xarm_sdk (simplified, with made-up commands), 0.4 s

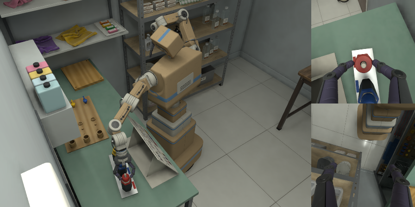R 314 -146 238, 0 0 -100, 0 100 0, 126, tips 0 -74 146, 0 74 147. L -318 786 124, -34 21 -92, 52 86 1, 44, tips 0 31 146, 0 -30 147. Base. Camera -976 1238 1400, 50 -53 -68, -73 -68 -1
right.set_servo_cartesian([313.8, -145.7, 238.2, -179.9, -0.1, 180.0])
right.set_gripper_position(850)
right.move_thumb(0.0, -74.4, 146.1)
right.move_index(0.0, 73.7, 146.7)
left.set_servo_cartesian([-317.6, 786.3, 124.2, 179.4, -23.4, 149.0])
left.set_gripper_position(297)
left.move_thumb(0.0, 30.5, 145.8)
left.move_index(0.0, -30.2, 146.7)
base.move(0.0, 0.0, 0.0)

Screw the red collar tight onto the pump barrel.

right.set_servo_cartesian([313.7, -146.0, 238.1, -179.9, -0.2, 180.0])
right.move_index(0.0, 73.6, 146.8)
left.set_servo_cartesian([-316.7, 788.7, 125.7, 179.7, -23.9, 158.4])
left.set_gripper_position(157)
left.move_thumb(0.0, 23.8, 145.8)
left.move_index(0.0, -27.5, 146.8)
base.move(0.1, 0.0, 0.0)
